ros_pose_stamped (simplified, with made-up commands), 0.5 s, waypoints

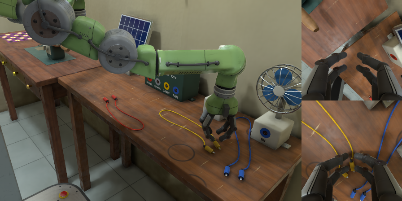R 473 -454 32, 2 3 -100, 76 -65 -1, 12, tips 18 -15 145, 18 13 145, -18 14 145, -18 -15 145. L 447 354 135, 6 2 -100, 78 -63 3, 24, tips 18 20 147, 18 -20 147, -18 -20 147, -18 20 146. Base. Camera -147 -829 522, 59 66 -47, 76 -66 2
right_pose: {position: {x: 0.4730, y: -0.4540, z: 0.0322}, orientation: {x: -0.907, y: -0.420, z: -0.017, w: 0.011}}
right_gripper: {position: 0.0118}
right_thumb: {thumb_x: 0.0184, thumb_y: -0.0145, thumb_z: 0.1452}
right_index: {index_x: 0.0184, index_y: 0.0133, index_z: 0.1449}
right_middle: {middle_x: -0.0184, middle_y: 0.0139, middle_z: 0.1447}
right_ring: {ring_x: -0.0184, ring_y: -0.0149, ring_z: 0.1449}
left_pose: {position: {x: 0.4471, y: 0.3540, z: 0.1354}, orientation: {x: 0.901, y: 0.432, z: 0.031, w: 0.002}}
left_gripper: {position: 0.0235}
left_thumb: {thumb_x: 0.0184, thumb_y: 0.0197, thumb_z: 0.1466}
left_index: {index_x: 0.0184, index_y: -0.0199, index_z: 0.1467}
left_middle: {middle_x: -0.0184, middle_y: -0.0199, middle_z: 0.1467}
left_ring: {ring_x: -0.0184, ring_y: 0.0198, ring_z: 0.1464}
base: {forward: 0.0000, left: 0.0000, turn_left: 0.000}

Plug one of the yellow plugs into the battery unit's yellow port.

right_pose: {position: {x: 0.4736, y: -0.4542, z: 0.0137}, orientation: {x: -0.909, y: -0.417, z: -0.019, w: 0.009}}
right_gripper: {position: 0.0182}
right_thumb: {thumb_x: 0.0184, thumb_y: -0.0175, thumb_z: 0.1472}
right_index: {index_x: 0.0184, index_y: 0.0173, index_z: 0.1469}
right_middle: {middle_x: -0.0184, middle_y: 0.0169, middle_z: 0.1467}
right_ring: {ring_x: -0.0184, ring_y: -0.0169, ring_z: 0.1469}
left_pose: {position: {x: 0.4468, y: 0.3542, z: 0.1353}, orientation: {x: 0.901, y: 0.432, z: 0.031, w: 0.002}}
left_gripper: {position: 0.0241}
left_thumb: {thumb_x: 0.0184, thumb_y: 0.0196, thumb_z: 0.1466}
left_index: {index_x: 0.0184, index_y: -0.0203, index_z: 0.1473}
left_middle: {middle_x: -0.0184, middle_y: -0.0203, middle_z: 0.1473}
left_ring: {ring_x: -0.0184, ring_y: 0.0196, ring_z: 0.1470}
base: {forward: 0.0000, left: -0.0001, turn_left: 0.000}
